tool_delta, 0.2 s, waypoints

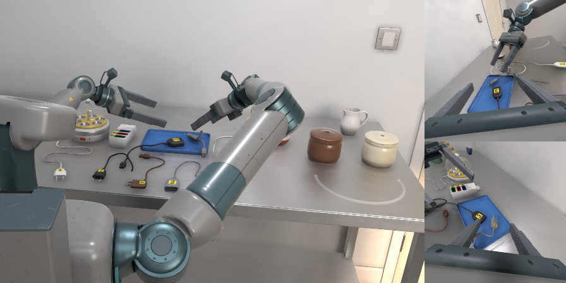R 6 599 1509, -56 66 51, 67 0 74, 84. L -151 556 1465, 85 39 35, 33 13 -94, 128. Camera 691, 2 40 91, 100 -5 0

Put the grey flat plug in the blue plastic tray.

R506495454500500500537 L500500500500500500500
